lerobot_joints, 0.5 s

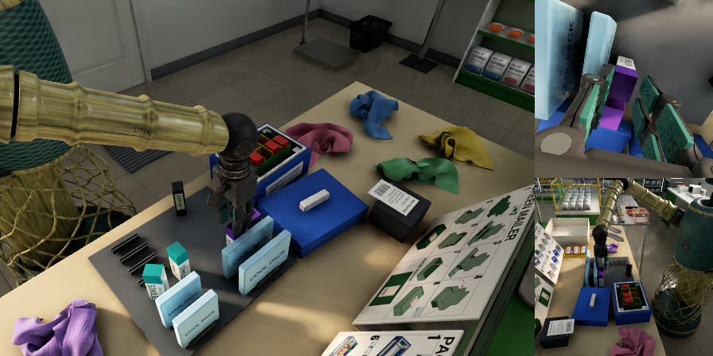R joints 126 32 43 96 -60 -65 -17, 792 -193 130, 0 0 -100, -88 48 0, 33. Torso joints 598. Base. Camera 968 -676 756, -16 70 -69, 96 28 6
{"j1.pos": 125.9, "j2.pos": 32.3, "j3.pos": 43.2, "j4.pos": 96.0, "j5.pos": -60.1, "j6.pos": -64.7, "j7.pos": -16.7, "grip.pos": 30, "t1.pos": 598.0, "forward.pos": 0.0, "left.pos": 0.0, "turn_left.pos": 0.0}

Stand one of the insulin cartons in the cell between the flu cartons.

{"j1.pos": 124.7, "j2.pos": 32.4, "j3.pos": 43.3, "j4.pos": 96.1, "j5.pos": -61.2, "j6.pos": -64.0, "j7.pos": -16.2, "grip.pos": 18, "t1.pos": 597.2, "forward.pos": 0.0, "left.pos": 0.0, "turn_left.pos": 0.0}
